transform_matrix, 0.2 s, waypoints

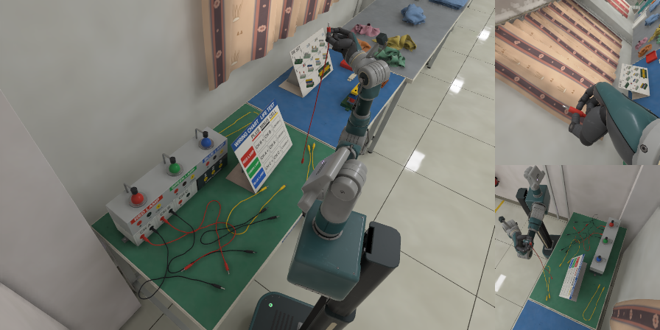R 220 -583 746, 99 -10 11, -10 -100 1, 1, tips 20 35 106, 19 57 107, 7 45 63, -10 43 56, -22 41 51. Base. Camera 135 476 1249, 19 -62 -76, -94 -35 5
matrix: -0.109 -0.097 0.989 0.220 0.019 -0.995 -0.095 -0.583 0.994 0.008 0.110 0.746; gripper: 0.001; thumb: 0.020 0.035 0.106; index: 0.019 0.057 0.107; middle: 0.007 0.045 0.063; ring: -0.010 0.043 0.056; little: -0.022 0.041 0.051
base: 0.000 0.000 0.000

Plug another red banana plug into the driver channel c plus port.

matrix: -0.109 -0.097 0.989 0.220 0.020 -0.995 -0.095 -0.582 0.994 0.009 0.111 0.747; gripper: 0.000; thumb: 0.020 0.039 0.104; index: 0.020 0.053 0.105; middle: 0.007 0.044 0.063; little: -0.021 0.041 0.052
